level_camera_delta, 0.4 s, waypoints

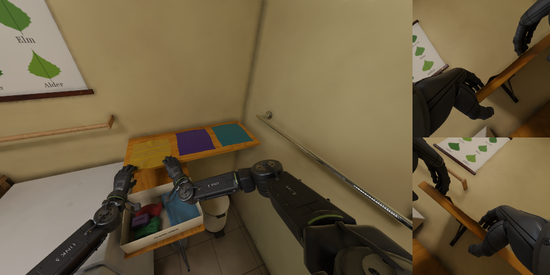R -189 505 458, -46 58 67, -33 -81 48, 45, tips 13 10 104, 18 68 105, 3 68 105, -11 70 102, -23 71 92. L -327 506 412, -7 59 80, 6 81 -59, 46, tips 13 -10 104, 17 -69 105, 3 -69 105, -10 -69 102, -23 -71 92. Base. Head -20 35. Camera 752, 0 58 81, 100 0 0

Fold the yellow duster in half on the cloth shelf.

R494498517500500500499t500500500i500500500m500500501r500501500l500500500 L493499520500500500499t500500500i500501500m500500500r500500500l500500500 B500500500
